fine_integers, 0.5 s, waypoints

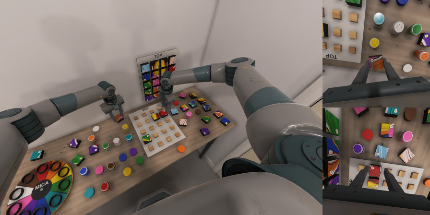R 638 -281 893, 0 0 -100, -99 -11 0, 60. L 692 48 893, 4 2 -100, -40 92 0, 49. Base. Camera 129 -29 1584, 59 -25 -77, -39 -92 0
63800,-28123,89341,23354,-21012,-3,6017,69188,4759,89286,-6286,30370,129,4917,0,0,0

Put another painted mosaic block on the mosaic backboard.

63815,-44468,89651,23657,-20692,-45,6017,58385,-6251,89800,-16399,26404,341,3918,-1,-6,2
